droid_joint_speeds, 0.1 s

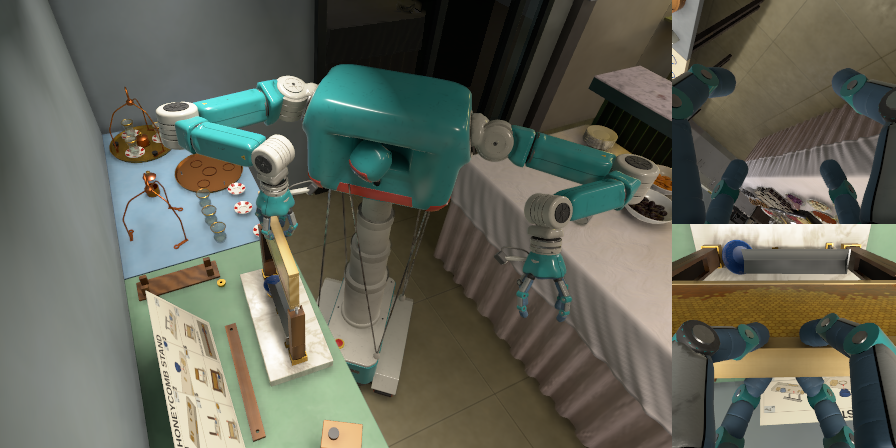R joints 82 58 -61 117 97 -98 86, 394 -189 401, 3 -1 -100, 99 -15 3, 29, tips 0 -22 122, 23 0 123, 0 21 122, -21 0 122. L joints 25 89 -17 133 -119 84 -92, 419 430 382, 53 22 -82, -64 -54 -55, 82, tips 0 48 123, 48 0 123, 0 -47 123, -48 0 123. Torso joints 496. Base. Camera 1057 110 1160, -68 -16 -71, -27 96 4

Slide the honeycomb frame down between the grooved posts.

[-0.03, 0.00, -0.02, 0.01, -0.03, 0.02, -0.01, 0.88, 0.000, 0.000, 0.000, 0.000, 0.000, 0.000, 0.000, 0.000, 0.000, 0.000, 0.000, 0.000, 0.01, 0.00, 0.00, 0.00, 0.00, 0.00, 0.00, 0.35, 0.000, 0.000, 0.000, 0.000, 0.000, 0.000, 0.000, 0.000, 0.000, 0.000, 0.000, 0.000, 0.000, 0.000, 0.000, 0.00]
